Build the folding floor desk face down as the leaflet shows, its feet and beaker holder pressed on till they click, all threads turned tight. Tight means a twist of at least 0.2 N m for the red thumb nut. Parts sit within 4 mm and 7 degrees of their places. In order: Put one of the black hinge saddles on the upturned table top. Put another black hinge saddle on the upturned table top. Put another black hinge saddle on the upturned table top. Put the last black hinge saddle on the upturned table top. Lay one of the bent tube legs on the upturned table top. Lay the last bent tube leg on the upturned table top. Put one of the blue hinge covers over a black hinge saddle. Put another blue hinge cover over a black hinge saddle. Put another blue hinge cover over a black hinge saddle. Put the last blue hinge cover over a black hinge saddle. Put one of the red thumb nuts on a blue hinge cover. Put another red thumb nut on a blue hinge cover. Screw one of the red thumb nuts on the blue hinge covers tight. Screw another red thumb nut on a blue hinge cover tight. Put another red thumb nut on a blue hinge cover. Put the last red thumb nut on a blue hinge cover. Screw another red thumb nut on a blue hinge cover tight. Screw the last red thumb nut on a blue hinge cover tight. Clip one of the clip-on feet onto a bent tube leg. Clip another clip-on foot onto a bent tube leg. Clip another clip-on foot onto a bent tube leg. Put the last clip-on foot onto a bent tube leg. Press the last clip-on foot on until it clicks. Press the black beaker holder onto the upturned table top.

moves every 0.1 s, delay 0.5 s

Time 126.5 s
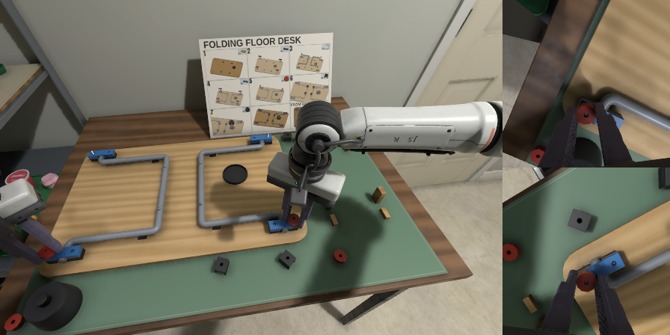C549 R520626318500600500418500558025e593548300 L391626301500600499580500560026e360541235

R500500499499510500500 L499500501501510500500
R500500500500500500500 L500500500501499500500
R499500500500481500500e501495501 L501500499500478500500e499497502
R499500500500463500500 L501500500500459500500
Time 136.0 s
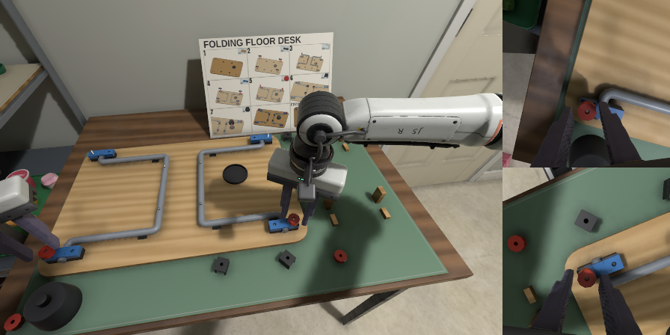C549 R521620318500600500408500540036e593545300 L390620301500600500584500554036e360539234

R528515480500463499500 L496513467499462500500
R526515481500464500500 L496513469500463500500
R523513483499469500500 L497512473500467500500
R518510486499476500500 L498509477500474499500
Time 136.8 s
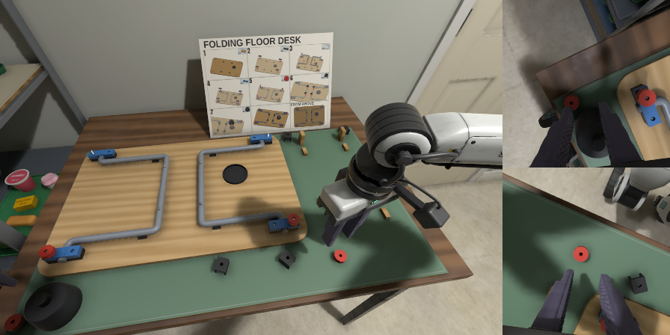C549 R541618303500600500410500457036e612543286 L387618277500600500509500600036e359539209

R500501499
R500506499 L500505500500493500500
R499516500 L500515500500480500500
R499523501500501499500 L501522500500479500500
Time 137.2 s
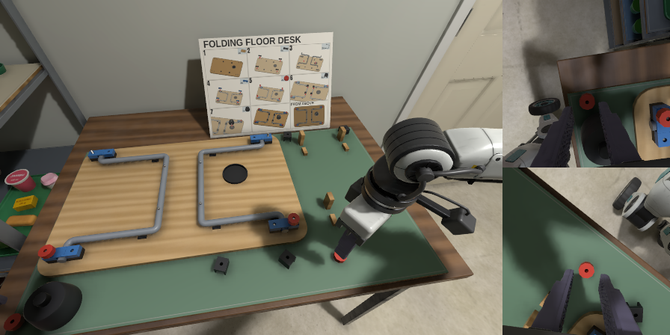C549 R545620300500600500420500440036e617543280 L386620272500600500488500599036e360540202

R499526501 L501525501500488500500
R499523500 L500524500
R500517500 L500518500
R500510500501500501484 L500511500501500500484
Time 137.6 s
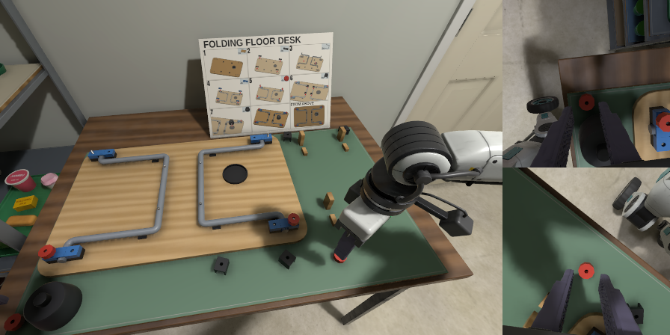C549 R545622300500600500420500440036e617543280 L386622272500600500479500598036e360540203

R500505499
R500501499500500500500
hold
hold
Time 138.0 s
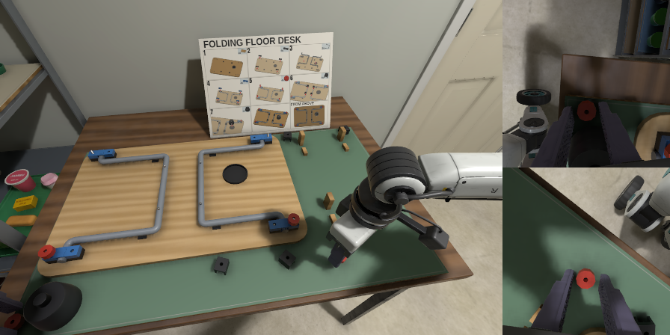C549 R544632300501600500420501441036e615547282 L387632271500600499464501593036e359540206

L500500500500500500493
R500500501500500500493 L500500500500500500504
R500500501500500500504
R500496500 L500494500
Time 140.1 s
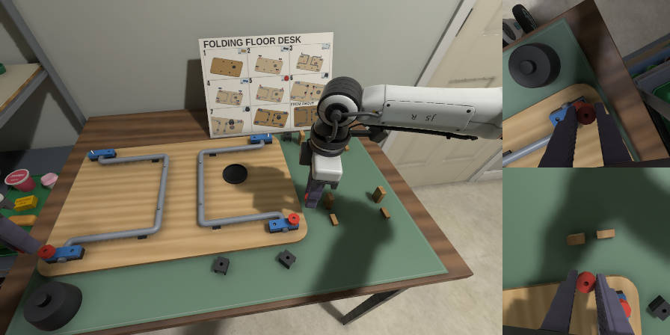C549 R531623333501600500489500401025e598544298 L387615302500600499401501515025e360539231

R488497529501478500500 L500503536500464501500
R490498526501480500500 L501503536500464500500
R491498522500483500500 L501503535501465500500
R492497518500486500500 L500502533501466501500
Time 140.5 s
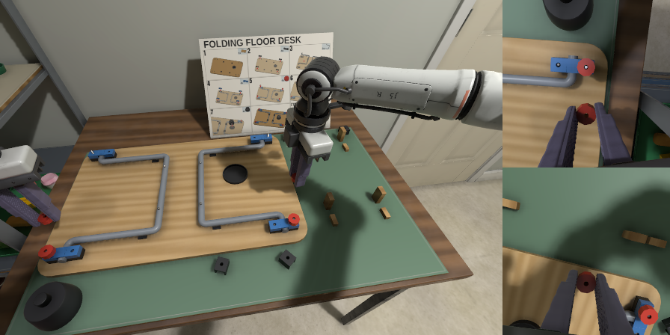C549 R525621347500600500528500404025e587543303 L388617318500600499409500460025e364537246

R493498515501488500500 L500502529501471501500
R495499512501491500500 L500502522501478501500
R497499507501494500500 L500501514501486500500
R498499503 L500499506501494500500
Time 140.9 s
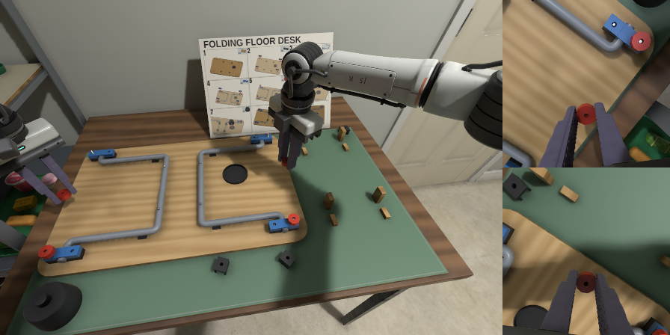C549 R520620360500600500557500418025e575543307 L388618334501600499443500418025e371538260

L500499501
hold
hold
B505500500
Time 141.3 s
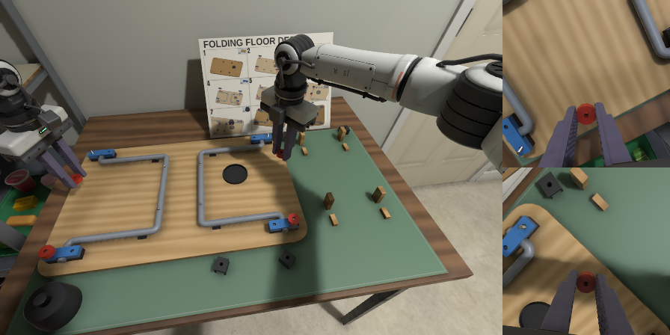C549 R517619366500600500569500428025e567543309 L388619345500600500480500402025e380540271

B517500500
R500501501499500500500 B532500500
L499502502499500500500 B545500500
L500502502 B551500499
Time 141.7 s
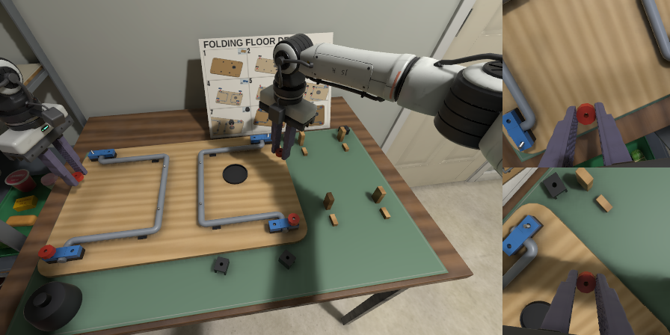C549 R517619366500600501570501429025e566543309 L388619346500600500483500402025e381540272

B549500499
B540500500
B526500500
hold
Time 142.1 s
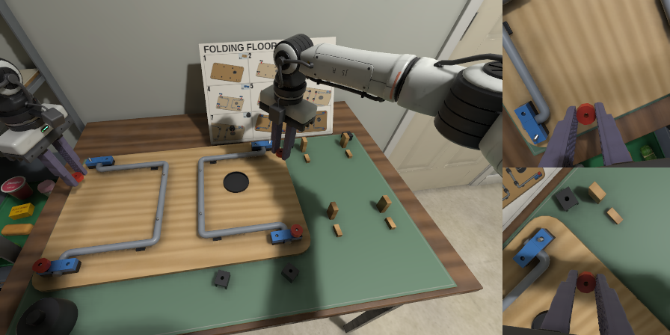C549 R517618367500600501570501429025e567543307 L388618346500600501483501402025e381540269

hold
B500500500
R499500499 L498500500
R498503499 L496503501
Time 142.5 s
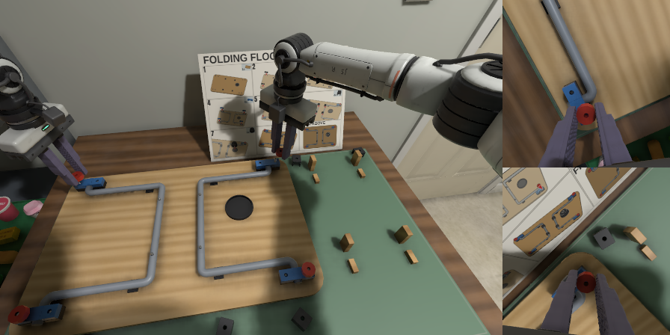C549 R517619366500600500570500429025e566543307 L389619346500600500483500402025e382540270

R497502496 L496502499
R497500495 L496500498
R497501496 L495501499
R497502496 L495502499
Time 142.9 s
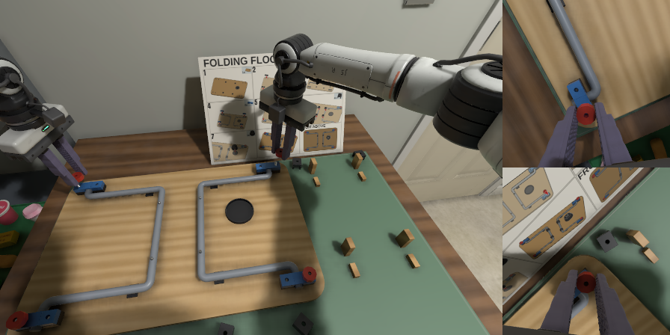C549 R517618366500600501570501429025e566543310 L388618346500600501483500402025e381540272

R497502496 L496502499
R497502496 L496503499
R498503497 L497504499
R499505498 L498505499
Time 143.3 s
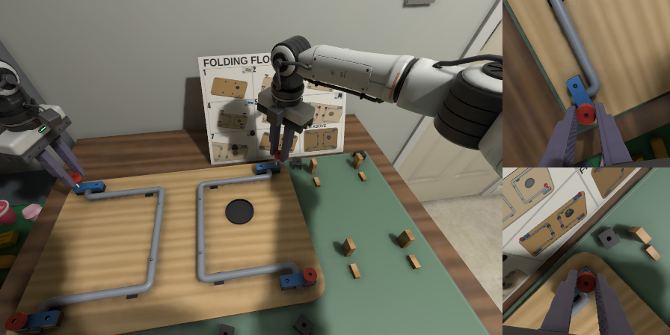C549 R516619365500600501570501429025e566543309 L386619346500600500483500402025e381540272

R500505499 L499505500
R500505500 L500505500
R500505500 L501505500
R500505500 L500505500
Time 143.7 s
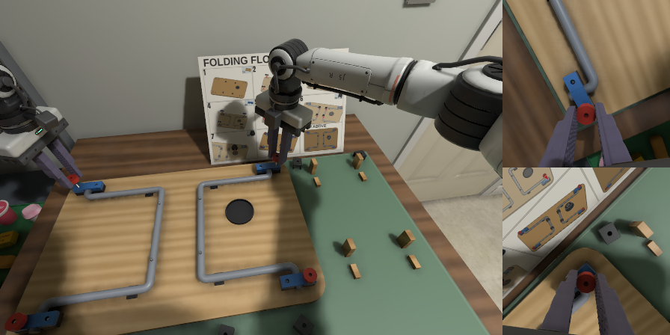C549 R514620363500600500570500429025e567544309 L385620345500600500483500402025e380541271

R500506500 L500506500
hold
hold
hold
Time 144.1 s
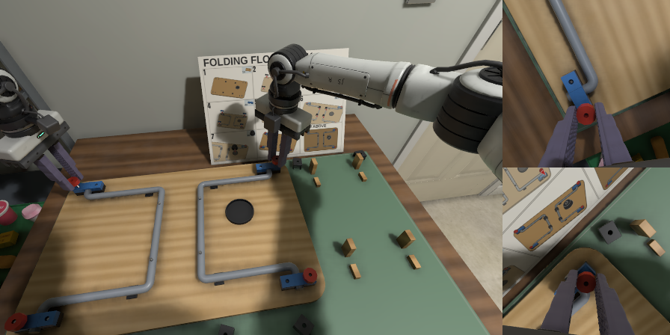C549 R514622363500600500570500429025e567545309 L384622345500600500483500402025e380542271

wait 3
L499505500
L500505501
L501504501
L501504500
hold
L501505499
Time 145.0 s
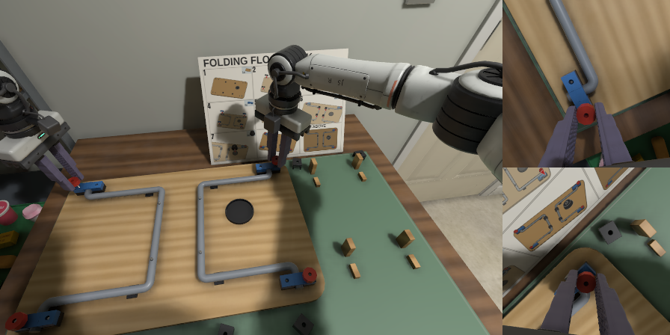C549 R514622363499600501570501429025e566545310 L384622346500600501483501402025e380542272

hold
L500504498
L499505499
hold
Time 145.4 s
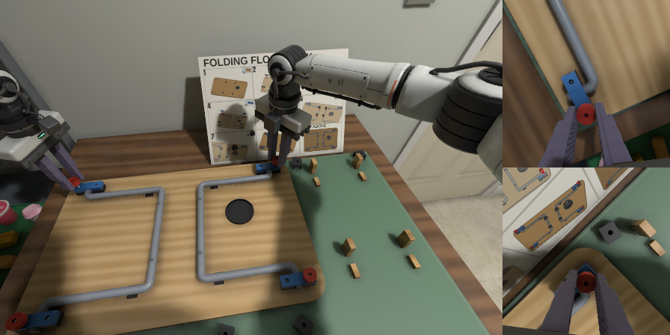C549 R514622363500600501570501429025e567545310 L384622346500600501483501402025e380542272

hold
L497505500
L497505501
L498505502
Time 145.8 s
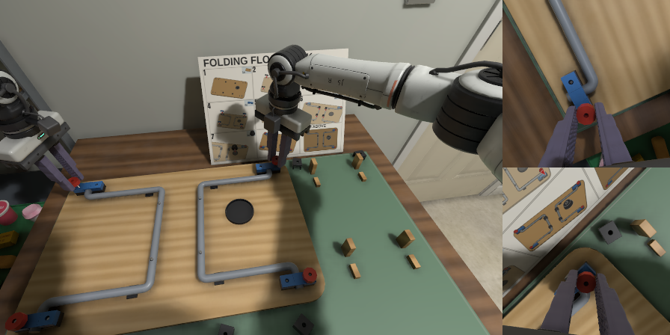C549 R514622363500600501570501429025e567545310 L384622345500600501482501402025e380542271

hold
L500505502
L501505502
L502505501
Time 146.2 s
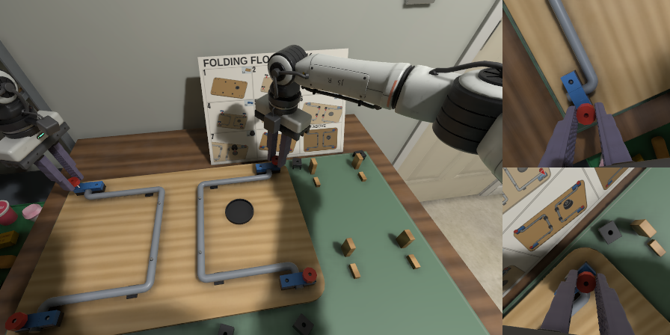C549 R514622363499600501570501429025e566545310 L384622345500600501482501402025e380542271

L503504501
L504504501
L501502500
L500502500
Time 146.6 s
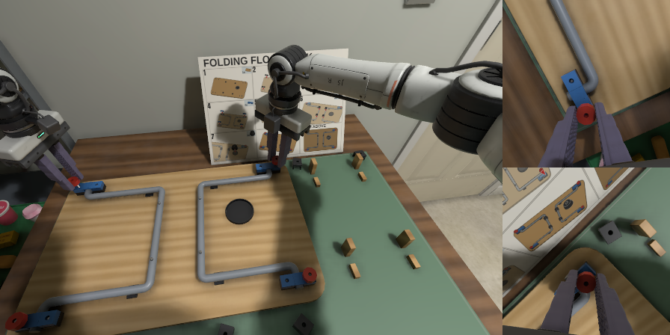C549 R514622363500600501570501429025e567545310 L384622346500600500483500402025e381542272

L500503499
L500504500500500500500
L500505500
L500505500500500500500
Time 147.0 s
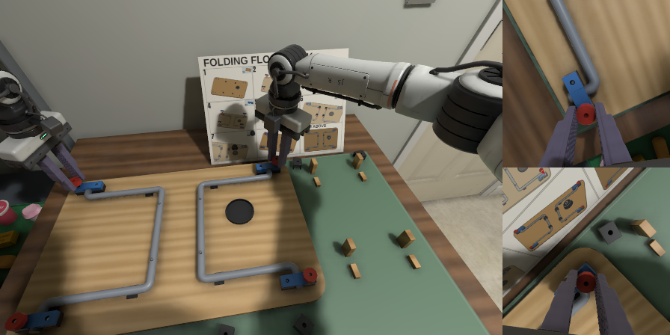C549 R514622363500600501570501429025e567545309 L385623346499600500483500402025e381542272

L500505500
L500506500
hold
L499507500
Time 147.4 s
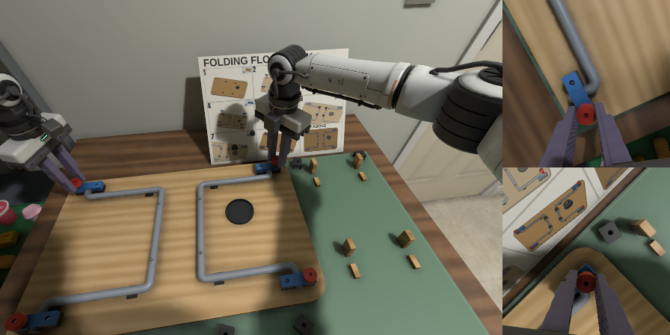C549 R514622363500600501570501429025e567545309 L384624346500600501483501402025e381543272

hold
L499506500499500500500
hold
R500501501500500500500 L500501501500500500500
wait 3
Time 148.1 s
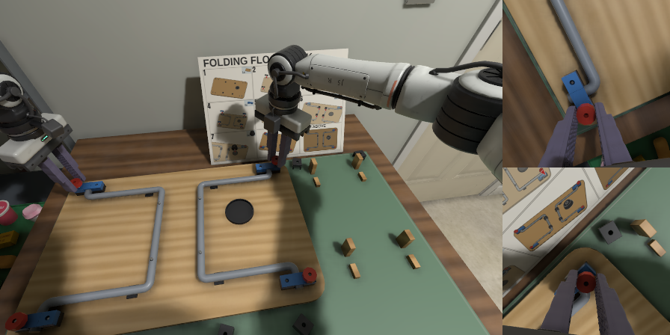C549 R514622363499600501570501429025e566545310 L384624346500600501483501402025e381543272

hold
hold
R500502501
R500503501
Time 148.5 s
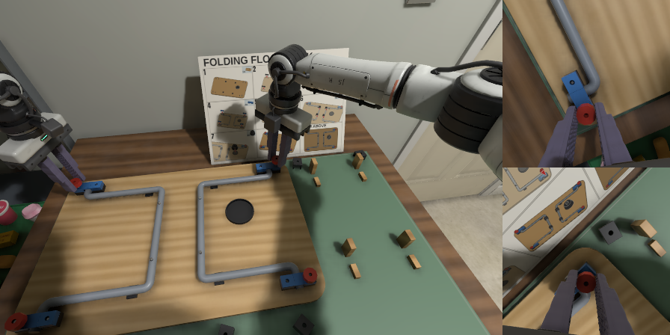C549 R514622363499600501570501429025e567545309 L384624346500600501483501402025e381543272

R500504500
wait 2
R500505500
hold
R499504501
R500504501
R501504500
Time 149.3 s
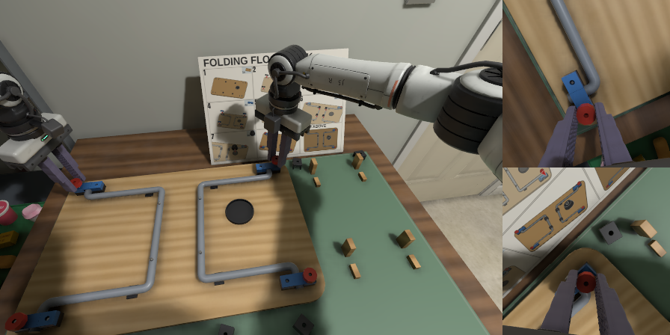C549 R514622363499600501570501429025e567545309 L384624346500600501483501402025e381543272

R500502500
R500502500
R500503500
R500505500
R500505500
R500504500
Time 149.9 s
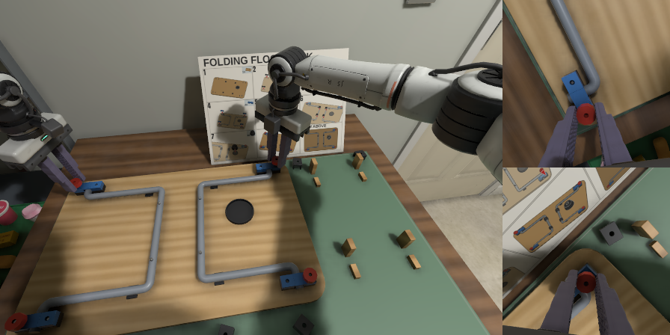C549 R514623363499600501570501429025e567545309 L384624346500600501483501402025e381543271

R500505500
R500506500
hold
hold
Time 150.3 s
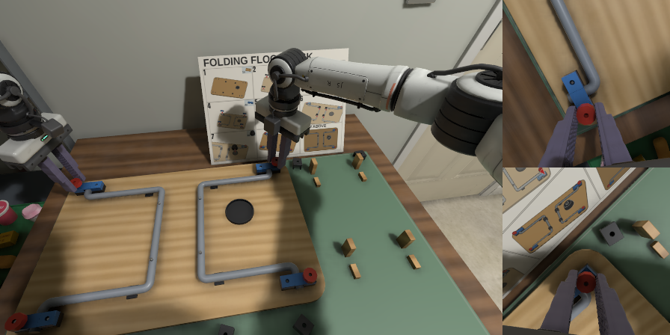C549 R514624363499600501570501429025e566546309 L384624346499600501483501402025e381543272

hold
R500506499499500499500
R501506499
R500501501500500500500
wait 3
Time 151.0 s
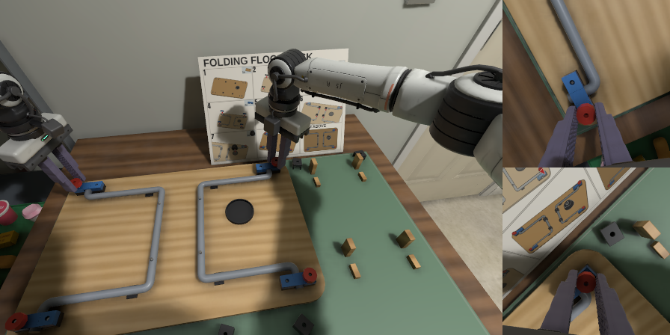C549 R514624364500600501570501429025e566546310 L384624346499600501483501402025e381543272

hold
R500501501500522500500 L500501501500522500500
R500501501500543500500 L500501501500543500500
R500501501500550500500 L500501501500551500500
R500501501500551500500 L500501501500552500500
R500501501500552500500 L500501501500552500500
R500501501500552500500 L500501501500552500500
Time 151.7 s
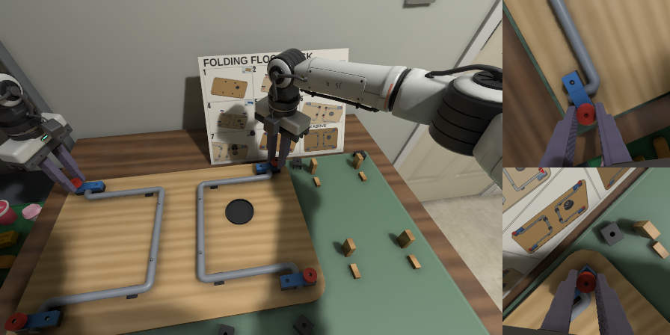C549 R514624363500600501570501429025e566546309 L384624346500600501483501402025e381543272

R500501501500551500500 L500501500500551500500
R500501501500551500500 L500501500500551500500
R500501501500552500500 L500501500500551500500
R500501501500552500500 L500501500500551500500
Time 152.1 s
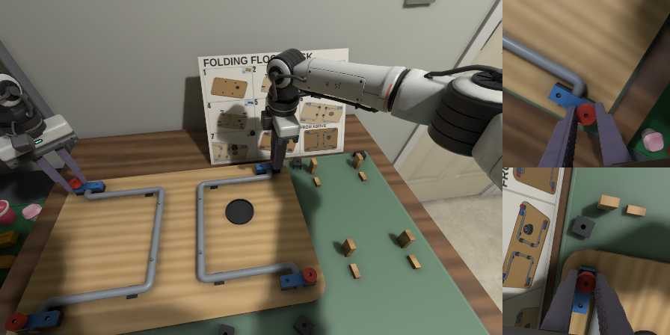C549 R514624363500600501507501400025e566546309 L384624346500600501423501437025e381544272

R500501501500551500500 L500501500500552500500
R500501502500551500500 L500501500500552500500
R500501502500552500500 L500501500500551500500
R501501501500552500500 L500501500500551500500
